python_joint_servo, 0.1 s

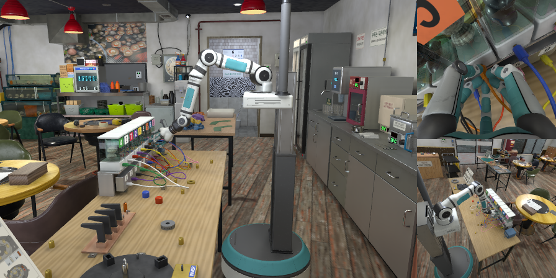R joints -18 66 98 -151 39 -20, 726 143 966, 80 -6 -59, -60 -13 -79, 14, tips 0 -24 147, 13 -6 143, 8 8 142, -7 8 142, -13 -5 143. Torso joints 919. Base. Camera 138 2084 1418, 12 -97 -21, -99 -12 -1
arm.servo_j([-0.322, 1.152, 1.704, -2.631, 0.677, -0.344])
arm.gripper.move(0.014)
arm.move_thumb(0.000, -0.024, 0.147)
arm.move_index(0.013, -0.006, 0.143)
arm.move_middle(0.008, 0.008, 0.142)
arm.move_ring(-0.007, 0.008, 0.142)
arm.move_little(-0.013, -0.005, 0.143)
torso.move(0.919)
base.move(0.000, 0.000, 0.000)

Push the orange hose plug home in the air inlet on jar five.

arm.servo_j([-0.315, 1.164, 1.666, -2.625, 0.655, -0.361])
arm.gripper.move(0.000)
arm.move_index(-0.003, 0.002, 0.133)
arm.move_middle(-0.002, -0.002, 0.133)
arm.move_ring(0.003, -0.003, 0.132)
arm.move_little(0.003, 0.001, 0.134)
